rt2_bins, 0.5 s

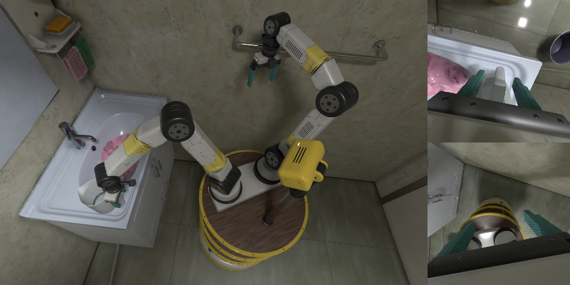R 377 -154 1323, 0 0 -100, 0 -100 0, 110. L 218 624 983, 6 10 -99, -87 49 0, 64. Camera -256 407 1978, 50 -27 -83, -41 -91 5

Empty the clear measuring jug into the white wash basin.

0 128 128 128 128 128 128 0 128 130 110 128 128 128 148
